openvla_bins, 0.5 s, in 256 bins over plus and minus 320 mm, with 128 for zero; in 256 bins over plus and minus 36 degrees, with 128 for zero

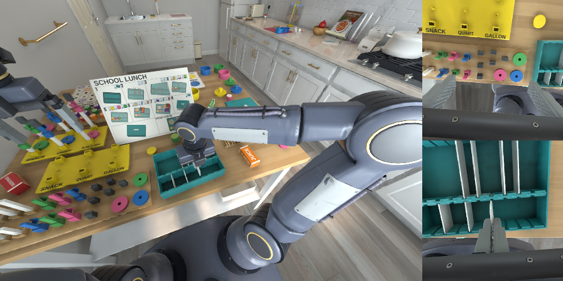R -52 86 511, -4 58 82, 92 -30 26, 2. L -396 -20 344, 0 66 75, 95 -24 21, 110. Base. Head -19 49. Camera 543, 0 -66 -75

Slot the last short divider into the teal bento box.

128 130 131 128 128 128 2 128 128 128 128 128 128 255 128 128 128 128 128
